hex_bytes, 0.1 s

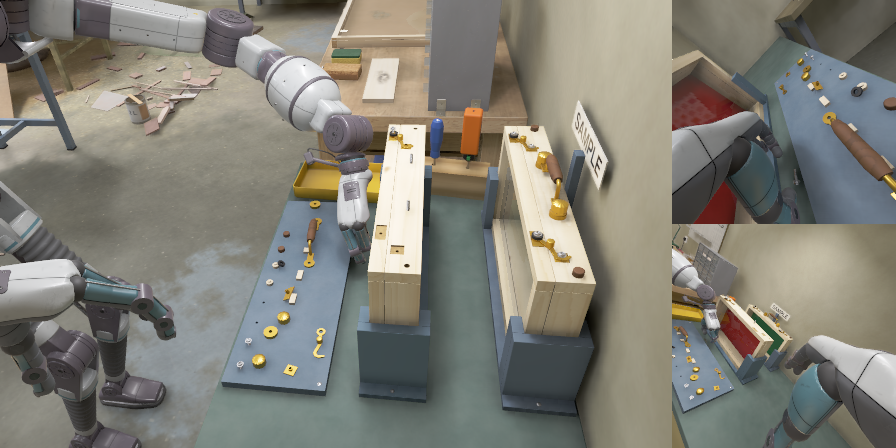R -281 437 360, 27 96 11, 90 -29 33, 119, tips 21 -14 152, 30 130 154, 6 130 155. L 9 767 890, 19 98 0, 4 0 100, 35, tips 23 -21 141, 22 -98 147, 9 -54 93. Base. Camera 783, -4 62 79, 100 6 0

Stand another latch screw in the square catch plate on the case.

80080080080080080000080080080080080080080080080080E804804800800800C5C8027CD7DA8088357F7800800800800800800
